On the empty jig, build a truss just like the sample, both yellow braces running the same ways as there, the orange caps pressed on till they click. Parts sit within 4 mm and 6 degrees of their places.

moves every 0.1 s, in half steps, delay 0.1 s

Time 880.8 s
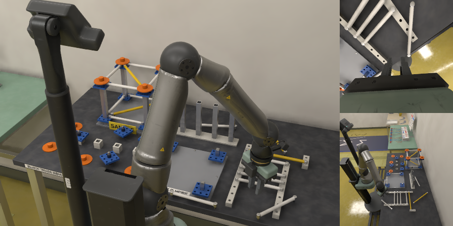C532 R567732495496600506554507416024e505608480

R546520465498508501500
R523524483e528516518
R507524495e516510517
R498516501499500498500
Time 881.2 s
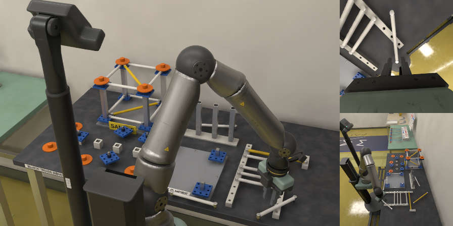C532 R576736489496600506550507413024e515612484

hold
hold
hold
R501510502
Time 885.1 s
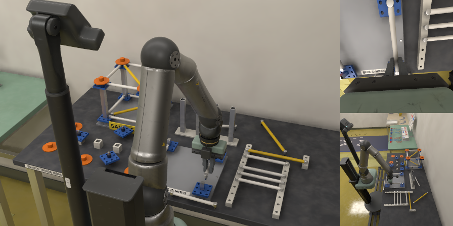C532 R530740529500600500594500465011e493608489

R500514500
R500504500
hold
hold
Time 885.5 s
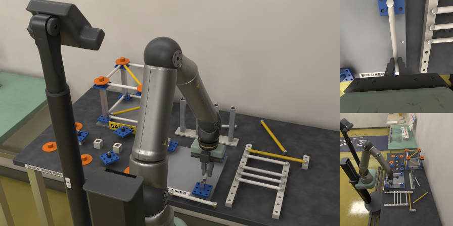C532 R529743529500600500594500465011e494610492

hold
R500504500
R500510500
R500512500
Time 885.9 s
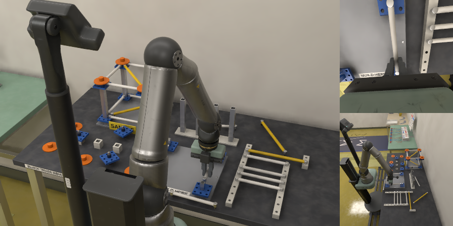C532 R529744529500600500594500465011e494610492

R500510500
R500510500
R500510500
R502512499
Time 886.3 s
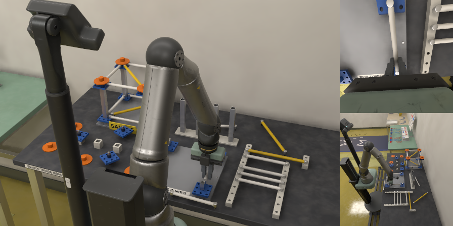C532 R529746529500600500594500465011e495611494

R502512499e501506513
R502510499e501506513
R502508499500500500500e501504508
hold
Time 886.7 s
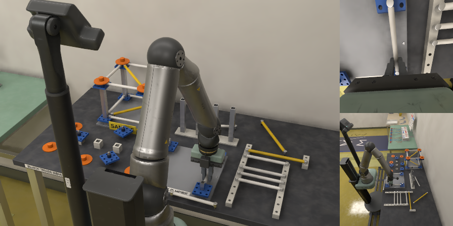C532 R529748529500600500594500465011e496612497

hold
hold
R500500500500500500500
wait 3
R500500500500500500515
R500500500500500500513
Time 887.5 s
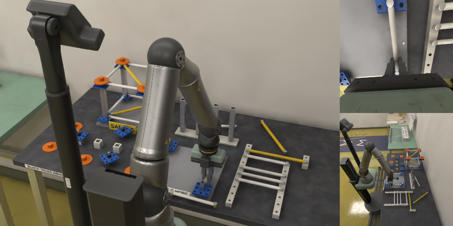C532 R529748529500600500594501465011e496612497

hold
hold
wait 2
R500490500
R503478501
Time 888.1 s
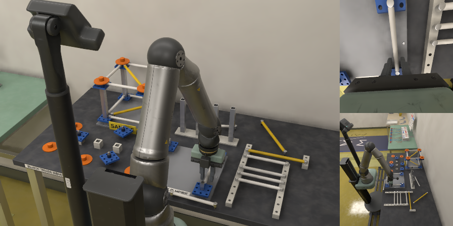C532 R529748529499600500594501465024e496612497

R510466509499498498500
R521460519499496498500
R544464535501492497500
R565470554501488497500
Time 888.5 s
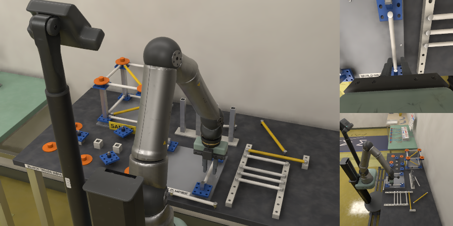C532 R533740532501600500595500467024e494610493

R576476565499484498500
R580480568500482496500
R582484569502480495500
R582486569500478496500
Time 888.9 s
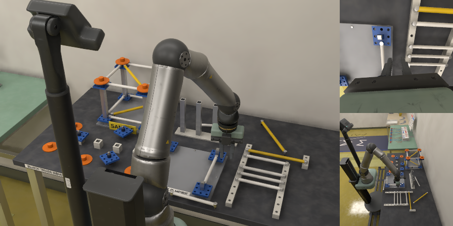C532 R550735546503600501598497480024e499614499

R582486569500478496500
R583486571501476493500
R583488571501476493500
R582490569499478494500
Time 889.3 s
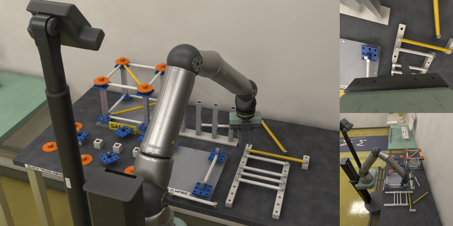C532 R569732562507600502600493498024e509622509

R582492569499478494500
R583494571500480496500
R582496569500482496500
R582500567500484496500
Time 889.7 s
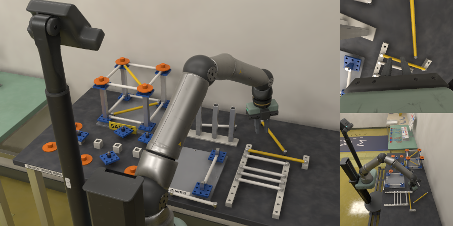C532 R587730578509600502599490514024e520634518

R569510557500488496500
R553520542501492497500
R530524524501496497500
R513524510
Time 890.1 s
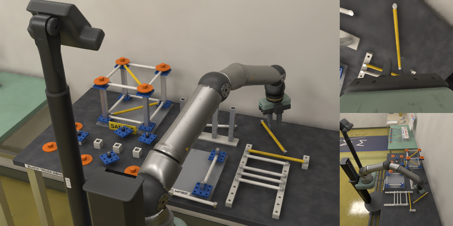C532 R601733588511599502597489522024e531652525

R502514504
R500504500
hold
hold
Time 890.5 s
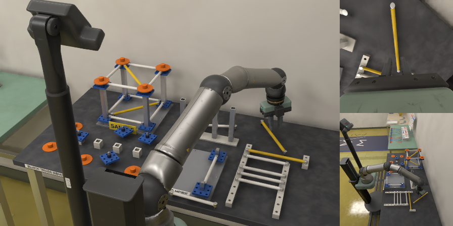C532 R602736589512599502597488522024e533655526

R503514501
R506528499
R509542500500498500500e504522509
R507548501
